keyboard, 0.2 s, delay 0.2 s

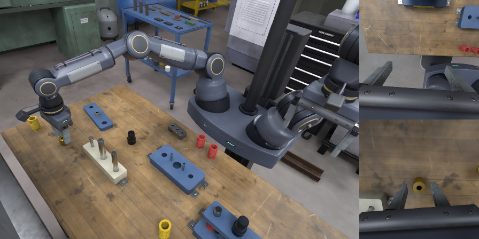R -366 600 570, -1 100 0, -81 0 58, 48. L 345 345 380, 0 100 0, -70 0 71, 110. Base. Camera 636, 6 64 76, 100 -9 0

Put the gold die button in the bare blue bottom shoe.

R> x48
